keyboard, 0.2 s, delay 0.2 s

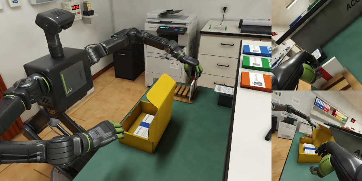R -122 503 511, 13 85 51, 75 -42 51, 47, tips 15 16 124, 21 78 126, 4 78 125, -13 78 122, -27 81 109. L 317 530 995, 25 96 -15, -82 29 50, 17, tips 15 -31 124, 21 -62 126, 4 -63 125, -12 -63 121, -28 -66 109. Base. Camera 1460, -2 52 85, 100 5 0

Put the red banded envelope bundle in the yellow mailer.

L> d1 f3 s1 e2 x16 thumb 0 -8 -2 index 0 5 -1 middle 0 2 0 ring 0 2 0 little -1 2 0
